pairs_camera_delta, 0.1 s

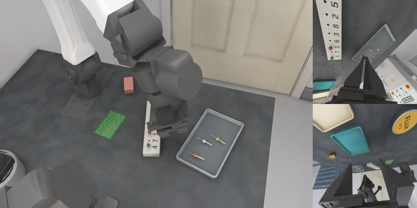R -117 214 473, 34 15 93, -88 -31 37, 75. L 60 36 623, 40 71 59, 92 -27 -29, 7. Camera 579, -5 -64 -77

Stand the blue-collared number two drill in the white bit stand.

R: position x=+0 y=+0 z=+0 | L: position x=-12 y=-10 z=+3 rotation rx=+8.1 ry=+6.8 rz=+5.5 grip=-7
